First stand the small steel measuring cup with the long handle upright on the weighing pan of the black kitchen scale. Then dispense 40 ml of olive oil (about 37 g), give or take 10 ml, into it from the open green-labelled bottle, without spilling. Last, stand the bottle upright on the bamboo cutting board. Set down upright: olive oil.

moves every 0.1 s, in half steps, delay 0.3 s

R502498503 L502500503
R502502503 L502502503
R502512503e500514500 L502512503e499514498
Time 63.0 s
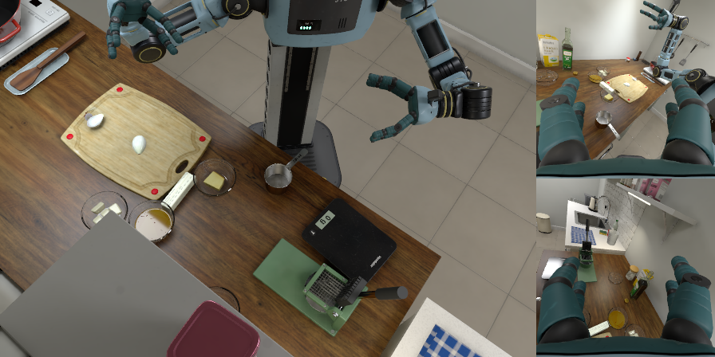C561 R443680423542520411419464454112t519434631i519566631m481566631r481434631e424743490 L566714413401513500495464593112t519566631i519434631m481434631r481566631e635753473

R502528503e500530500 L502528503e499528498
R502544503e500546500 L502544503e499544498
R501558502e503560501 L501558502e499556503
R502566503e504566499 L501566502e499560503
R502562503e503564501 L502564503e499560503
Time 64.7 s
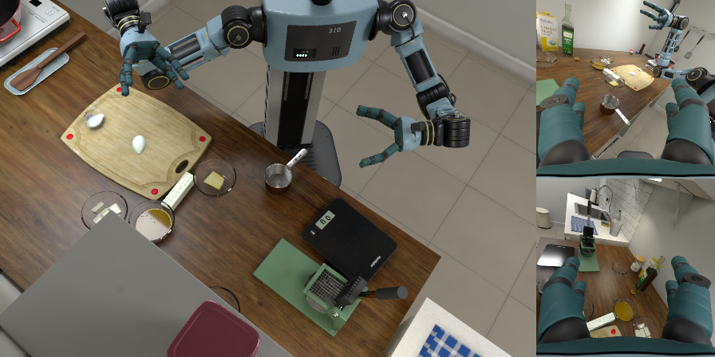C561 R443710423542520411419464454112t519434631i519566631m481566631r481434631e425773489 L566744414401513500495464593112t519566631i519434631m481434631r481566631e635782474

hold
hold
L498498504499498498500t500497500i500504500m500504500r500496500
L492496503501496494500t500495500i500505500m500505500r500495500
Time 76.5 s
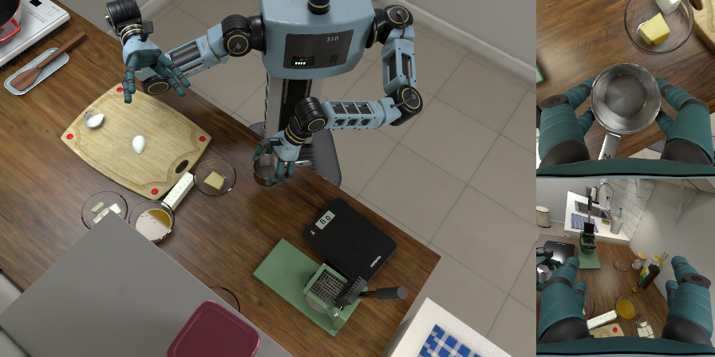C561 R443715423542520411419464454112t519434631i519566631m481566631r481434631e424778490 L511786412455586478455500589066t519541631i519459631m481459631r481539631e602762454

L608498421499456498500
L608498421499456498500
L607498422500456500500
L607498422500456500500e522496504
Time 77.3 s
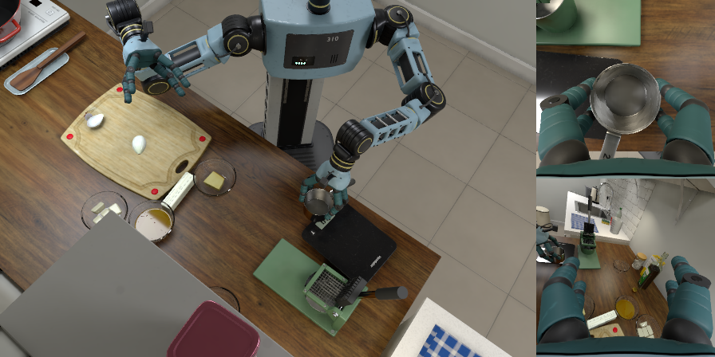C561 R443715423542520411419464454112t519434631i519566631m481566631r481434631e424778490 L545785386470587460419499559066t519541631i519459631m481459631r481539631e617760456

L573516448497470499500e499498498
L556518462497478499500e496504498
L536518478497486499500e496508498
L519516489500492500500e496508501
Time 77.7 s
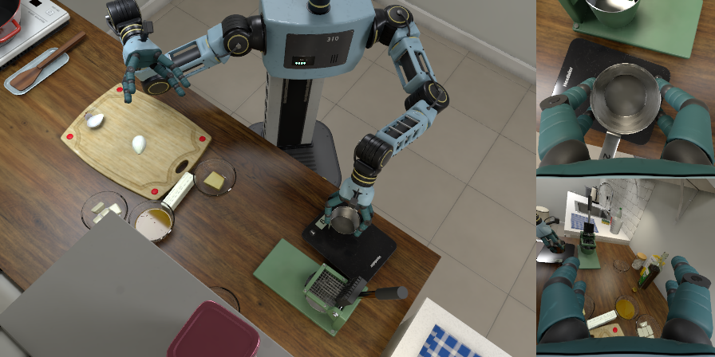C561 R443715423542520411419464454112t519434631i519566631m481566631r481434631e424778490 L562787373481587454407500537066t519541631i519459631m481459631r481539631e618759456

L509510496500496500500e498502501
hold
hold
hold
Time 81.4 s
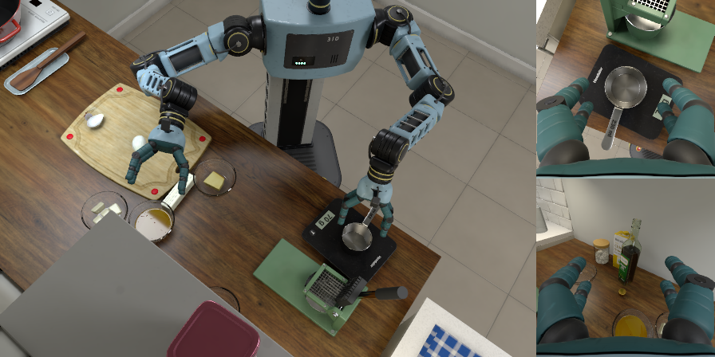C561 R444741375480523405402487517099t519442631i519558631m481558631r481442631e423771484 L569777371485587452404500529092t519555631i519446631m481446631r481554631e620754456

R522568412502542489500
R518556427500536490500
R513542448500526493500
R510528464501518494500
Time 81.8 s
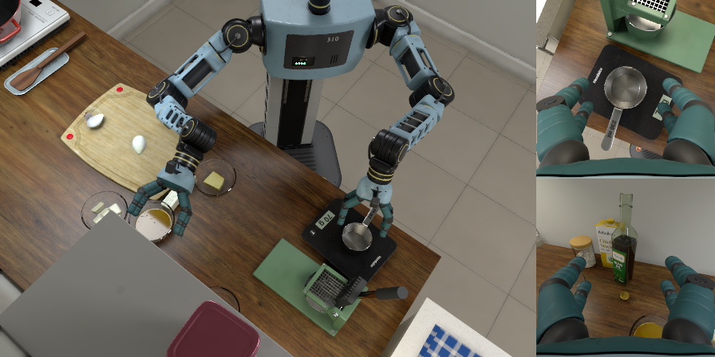C561 R444756356456528415411497545099t519442631i519558631m481558631r481442631e442780461 L569777371485587452404500529092t519555631i519446631m481446631r481554631e620754456

R506516481
hold
R502502499
hold
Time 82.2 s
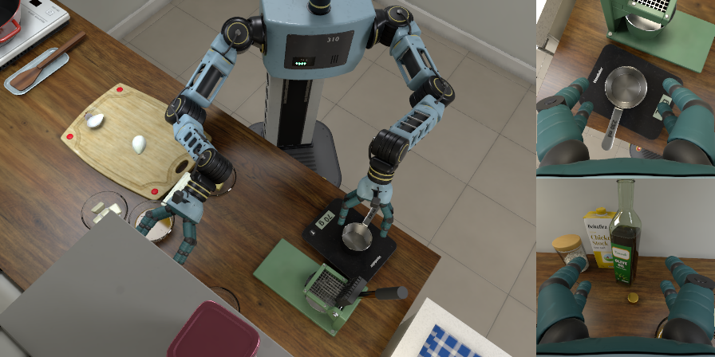C561 R446763348446530421418500557099t519442631i519558631m481558631r481442631e450780455 L569777371485587452404500529092t519555631i519446631m481446631r481554631e620754456

hold
hold
hold
hold
R503496505
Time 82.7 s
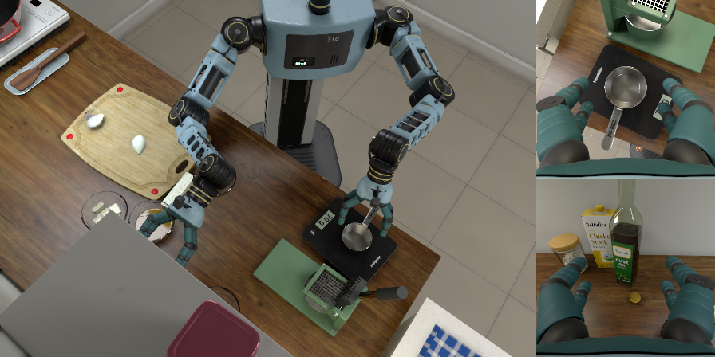C561 R446764346445531423419500558100t519442631i519558631m481558631r481442631e452780454 L569777371485587452404500529092t519555631i519446631m481446631r481554631e620754456

hold
R503496505
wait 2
R495502496497502502500t500504500i500495500m500495500r500505500
R487508485495502503500
R474520465490502507500t500504500
R460530445487502509500t500501500i500499500m500499500r500501500
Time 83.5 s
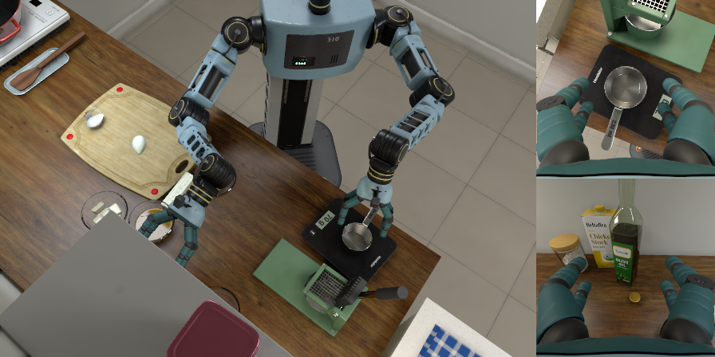C561 R446764347445531423419500558099t519442631i519558631m481558631r481442631e452780454 L569777371485587452404500529092t519555631i519446631m481446631r481554631e620754456

R449538428485504510500t500508500i500488501m500488501r500512501e527482476
R441542421485502510500t500502500i500498500m500498500r500502500
R444542425490502510500t500508501i500487501m500487501r500513501
R449536433493500507500t500498499i500504499m500504499r500496499
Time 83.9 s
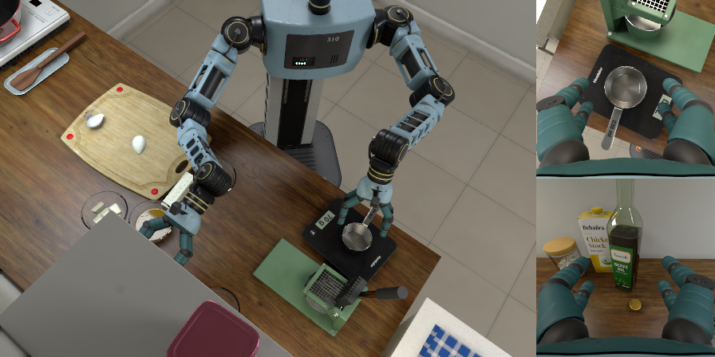C561 R443766342443526422420500559091t519446631i519553631m481553631r481447631e453780453 L569777371485587452404500529092t519555631i519446631m481446631r481554631e620754456

R461528449t500498499i500504499m500504499r500496499
R471520462t500496499
R481512476
R489506488
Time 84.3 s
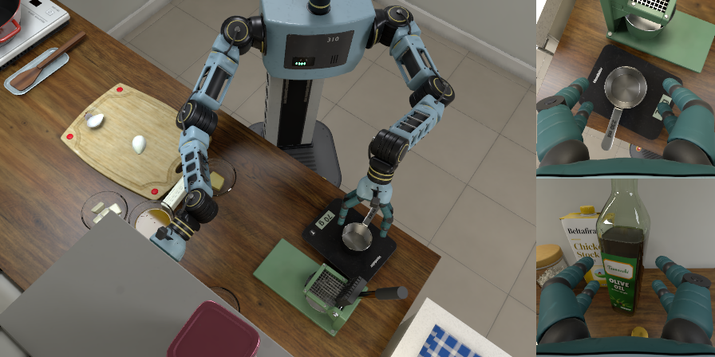C561 R432774328440518422421500561079t519451631i519546632m481546632r481454632e461773446 L569777371485587452404500529092t519555631i519446631m481446631r481554631e620754456

R495502496
hold
hold
hold
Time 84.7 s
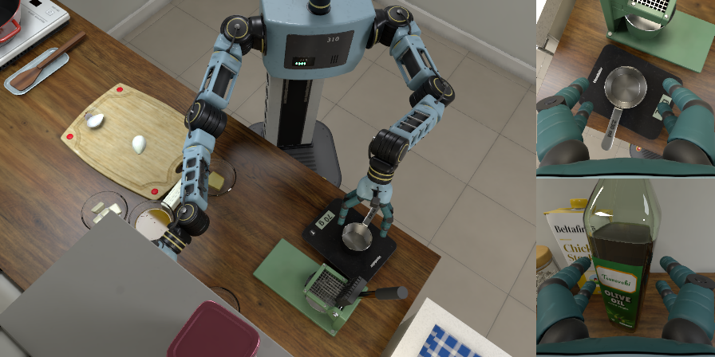C561 R429776323440517422421500561086t519449631i519551631m481551631r481449631e466769444 L569777371485587452404500529092t519555631i519446631m481446631r481554631e620754456

hold
hold
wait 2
R503496508
hold
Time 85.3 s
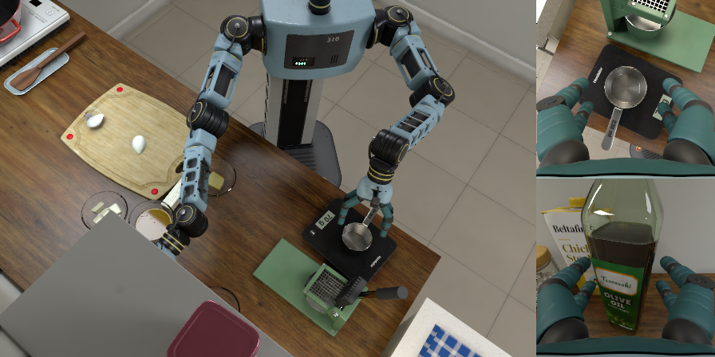C561 R428776323440517422420500561086t519449631i519551631m481551631r481449631e467767443 L569777371485587452404500529092t519555631i519446631m481446631r481554631e620754456

hold
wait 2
Rt500513500i500488500m500488500r500512500
hold
Rt500512500i500488500m500488500r500512500
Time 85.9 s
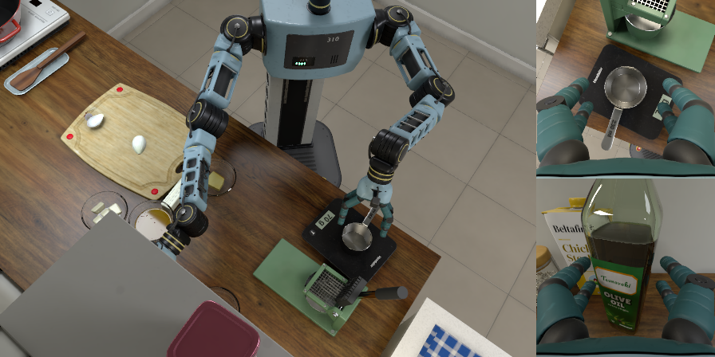C561 R429776323440517422420500561086t519449631i519551631m481551631r481449631e467768443 L569777371485587452404500529092t519555631i519446631m481446631r481554631e620754456

Rt500512500i500488500m500488500r500512500
Rt500508500i500501500m500488500r500507500
Rt500505500i500491500m500491500r500509500
Rt500517496i500469494m500471494r500528494
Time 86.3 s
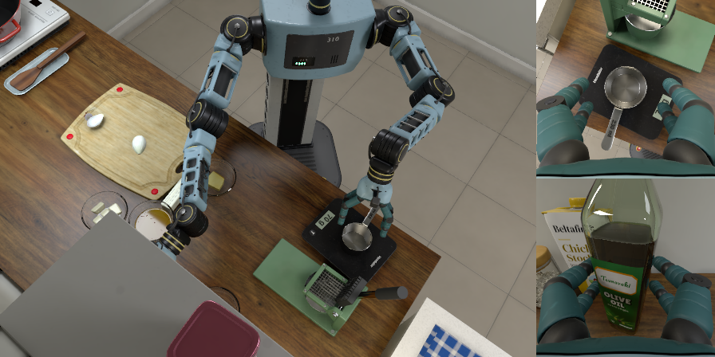C561 R429776323440517422420500561063t519462631i519541631m481539631r481460631e467768443 L569777371485587452404500529092t519555631i519446631m481446631r481554631e620754456

R500498507t500530491i500451483m500454483r500545484
Rt500533489i500448479m500449478r500550479
hold
Ri500448478r500547480
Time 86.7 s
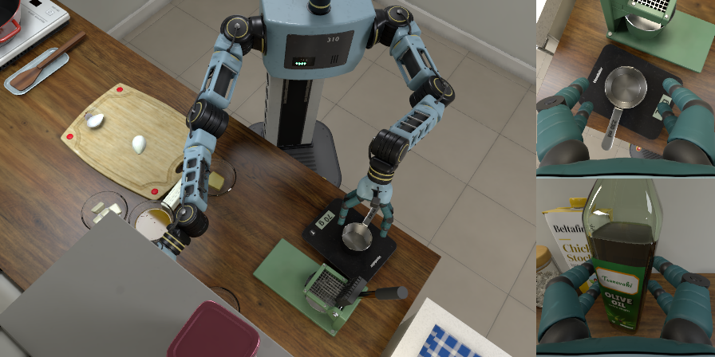C561 R429776323440517422420500561059t519464631i519540631m481538631r481462631e467768443 L569777371485587452404500529092t519555631i519446631m481446631r481554631e620754456

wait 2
R502494506 L502496503
R502484506e503484498 L502486503e496492498
R502470506e503468498 L502472503e496478498
R502450506e503452498 L501454504e494460499
R506428508e503442498 L502438506e494446499
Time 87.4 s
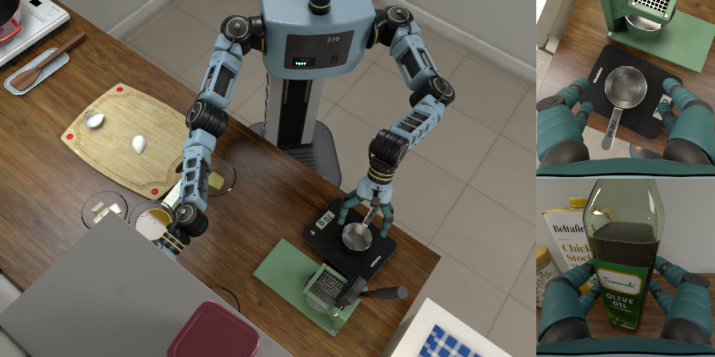C561 R429776323440517422420500561057t519466630i519540631m481538631r481464631e466768443 L569777371485587452404500529092t519555631i519446631m481446631r481554631e620754456

R507422510e503440498 L505434507e494442499
R507426510e505440497 L503436505e493442497
R504434509e508440497 L502442503e493444497
R503434508e508438497 L502440503e494442499
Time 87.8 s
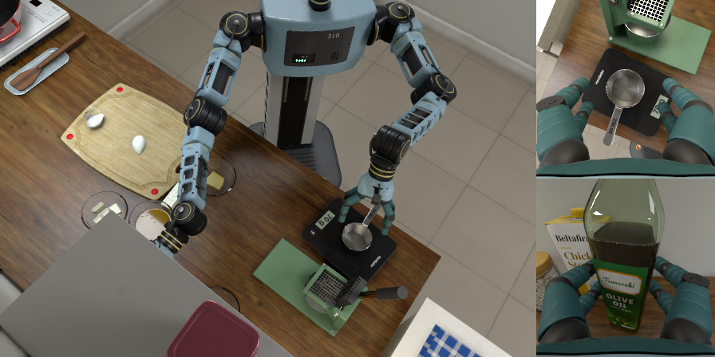C561 R428771323440518422421500561057t518466630i519540631m481538631r481464631e466763443 L569771371485587452404500529092t519555631i519446631m481446631r481554631e620749456

R503434508e508436497 L502440506e494442499
R504432509e505434497 L502438506e494440499
R504432509e505432497 L503438505e494440499
R504432509e507432495 L503438505e494438499
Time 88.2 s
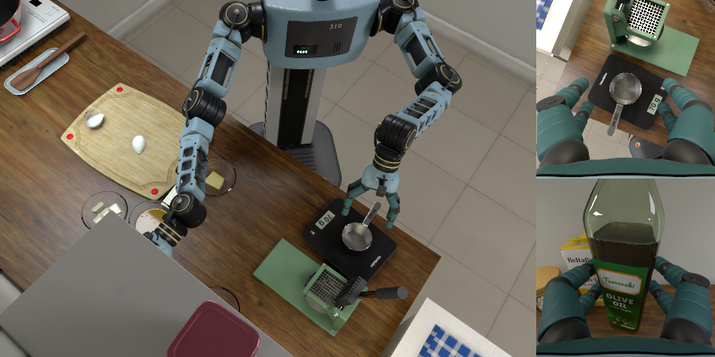C561 R428760323440518422420500561057t518466630i519540631m481538631r481464631e466752443 L569760371485587452404500529092t519555631i519446631m481446631r481554631e620737456

R503432508e507432495 L503438505e494438499
R503436508e508436497 L503440505e494442499
R503442508e508438497 L503448505e496448498
R504454509e509446496 L503460505e497456499
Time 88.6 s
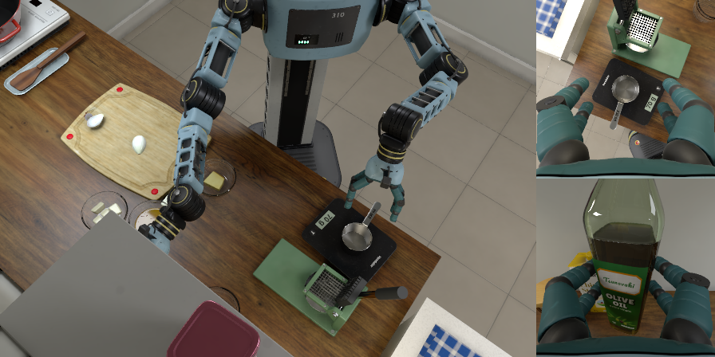C561 R428751323440518422420500561057t518466630i519540631m481538631r481464631e466744444 L569751371485587452404500529092t519555631i519446631m481446631r481554631e620730456

hold
L503488505
hold
hold
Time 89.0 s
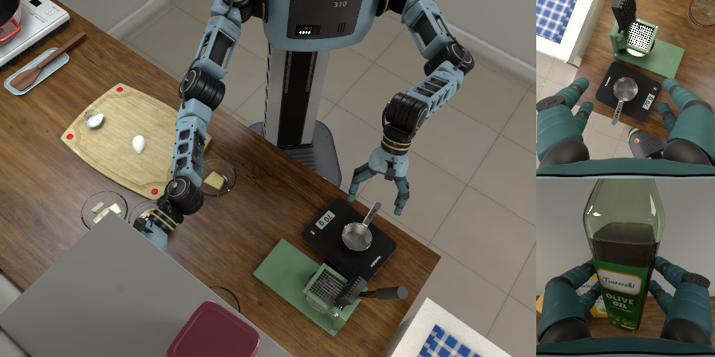C561 R428742323440517422420500561057t518466630i519540631m481538631r481464631e466734444 L569743371485587452404500529092t519555631i519446631m481446631r481554631e620720456

hold
hold
R511492512498498501500 L503500512498502501500t500506500i500494500m500494500r500506500
R521496517499496503500 L504508517497506502500t500512500i500488500m500488500r500512500
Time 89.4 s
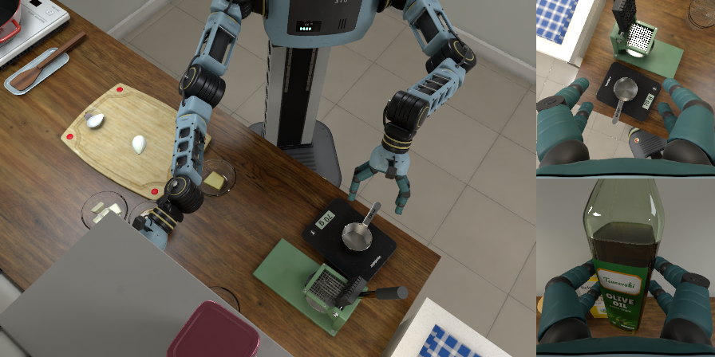C561 R428742323440518422420500561057t518466630i519540631m481538631r481464631e466734444 L569742371485587452404500529092t519555631i519446631m481446631r481554631e620719456

R540502523500494507500 L506520527495512503500t500510500
R559506530502490511500 L509530538493518505500
R582512538503486515500 L512544553492526506500
R601516542502480518500 L514552563488532508500
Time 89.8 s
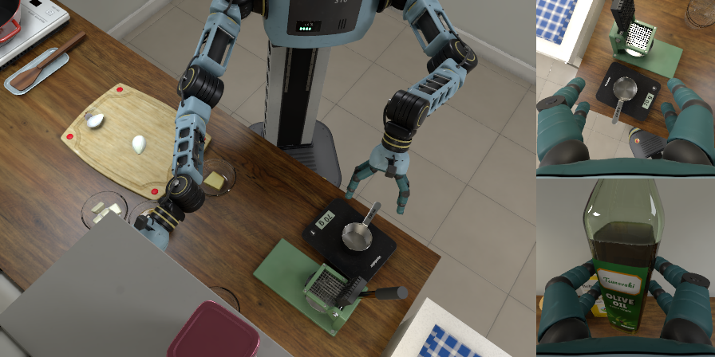C561 R431742324441517421419499559057t518466630i519540631m481538631r481464631e464737445 L569743372484586452405500532112t519565631i519437631m481436632r481564631e623721457

R615522547504478519500e475552534 L514562570488538508500
R622524550505476521500 L515566575487540509500
R624526551506476523500 L513570576488542511500
R624526551504476524500 L513570576488542511500
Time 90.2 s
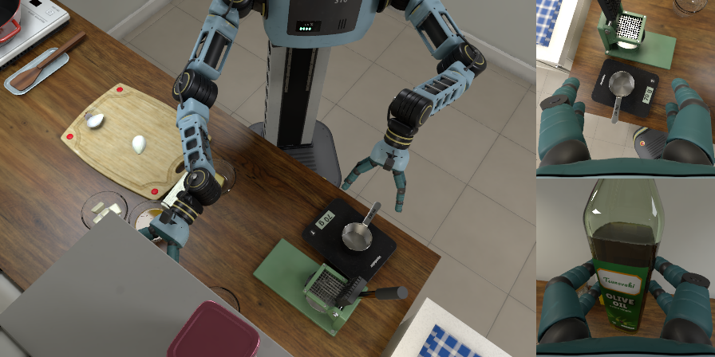C561 R443745328446514417416492553057t518466630i519540631m481538631r481464631e460744449 L570750379475583450410499544112t519566631i519434631m481433631r481566631e631727461

R624526551504476524500e499532520 L513568576488540511500
R624526551504476524500e502526518 L512566574488538508500
R625526548506476523500e506522513 L511558565488534508500
R625526548506474523500e510522510 L508548555490530507500
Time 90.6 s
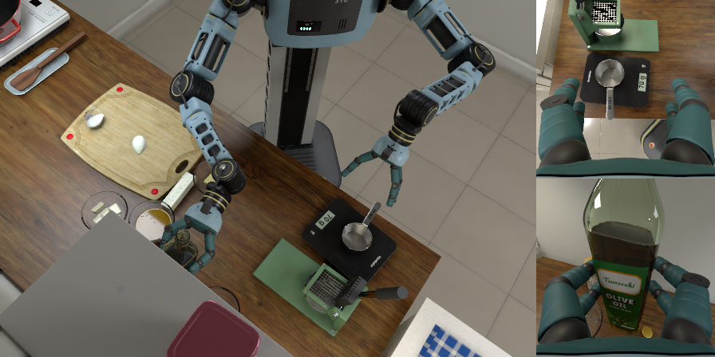C561 R462750336456511411411480542057t518466630i519540631m481538631r481464631e457752455 L571761390459578452422498563112t519566631i519434631m481433631r481566631e643736470

R625526548504474524500e513520508 L507536542495524506500
R625526548505472525500e515518507 L506524530495516503500
R623526549505472525500e518516505
R623526549506472527500e518514502 L502506511
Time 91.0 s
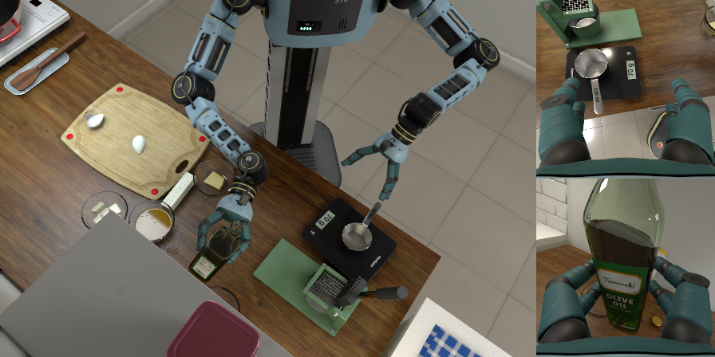C561 R482755343467509406410468529057t518466630i519539631m481537631r481464631e457756458 L573770400448573455435500576112t519566631i519434631m481433631r481566631e651742481

R623526549506470527500e522514500 L502500506500502500500
R623526549506470527500e525512497 L501500504
R622526547506470527500e528510495
R619526547505472528500e532508493
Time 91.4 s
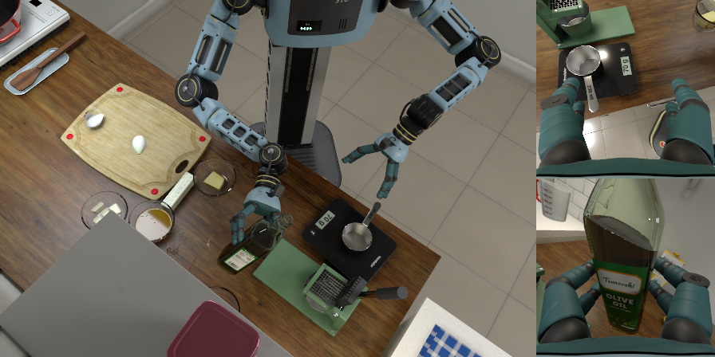C561 R502760350480508402412454514057t518466630i519539631m481537631r481464631e459759459 L573772402445572457439501579112t519566631i519434631m481433631r481566631e653743484

R610526544505474528500e532506493
R593524540503476529500t500530491m500450477r500547481e527504494
R569526533501480533500e520502494
R543526524499484537500e510498493
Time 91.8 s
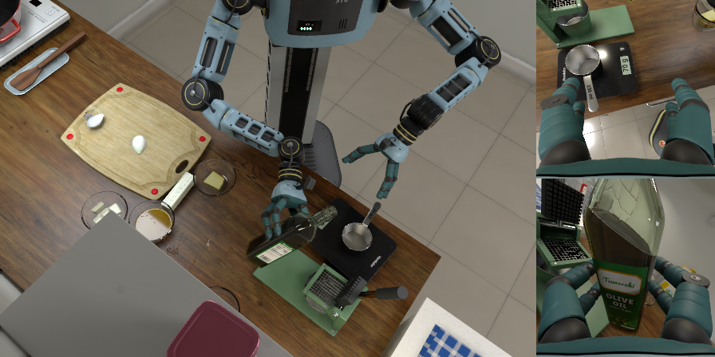C561 R521765357495510401419441499057t518466630i519539631m481537631r481464631e463761459 L573773403445572458439500580112t519566631i519434631m481433631r481566631e653743484

R513526513497490541500
R492524506495494542500
R479522502495498539500
R478520500495500535500
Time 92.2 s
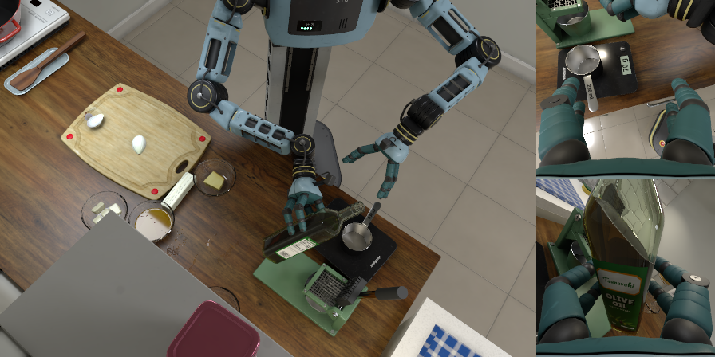C561 R533770361504510401434426490057t518466630i519539631m481537631r481464631e466762458 L573773403445572458439500580112t519566631i519434631m481433631r481566631e653743484

R481512501495500525500
R488508501497500517500
R492502503498500511500
hold
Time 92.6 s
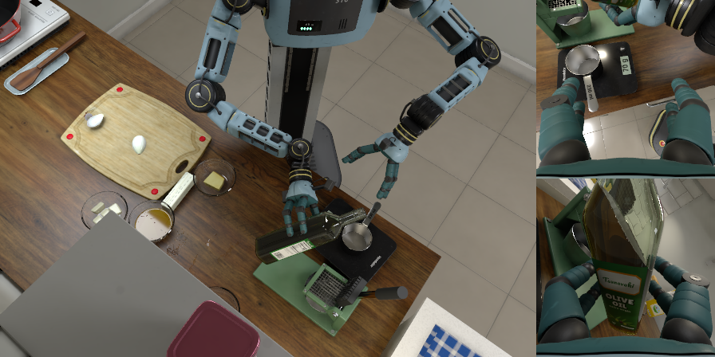C561 R530774361502508400450414491057t518465630i519539631m481537631r481464631e465761458 L573773403445572458439500580112t519566631i519434631m481433631r481566631e653743484

hold
R499496503
hold
hold
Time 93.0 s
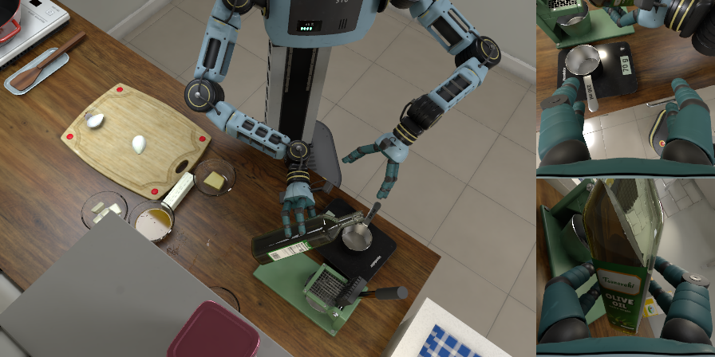C561 R529775361502508400454412492057t518465630i519539631m481537631r481464631e464761458 L573773403445572458439500580112t519566631i519434631m481433631r481566631e653743484

hold
hold
R499494503 L498498504
R498494501
hold
L499498506
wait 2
